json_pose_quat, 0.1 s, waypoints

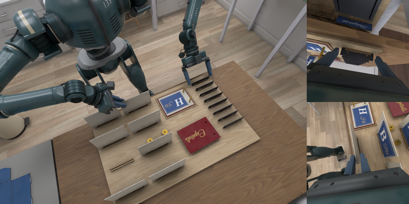R 368 -88 105, 11 55 -82, 98 -18 1, 16. L 437 302 32, 70 -13 -70, 18 98 0, 110. Base. Camera 750 -141 700, -45 23 -86, 58 81 -8
{"right": {"position": [0.368, -0.088, 0.105], "rotation": [0.184, -0.734, -0.612, -0.232], "gripper": 0.016}, "left": {"position": [0.437, 0.302, 0.032], "rotation": [0.384, 0.085, 0.919, -0.034], "gripper": 0.110}, "base": [0.000, 0.000, 0.000]}

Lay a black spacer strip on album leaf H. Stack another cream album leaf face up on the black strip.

{"right": {"position": [0.370, -0.085, 0.099], "rotation": [0.184, -0.735, -0.610, -0.230]}, "left": {"position": [0.437, 0.302, 0.030], "rotation": [0.383, 0.084, 0.919, -0.034]}}
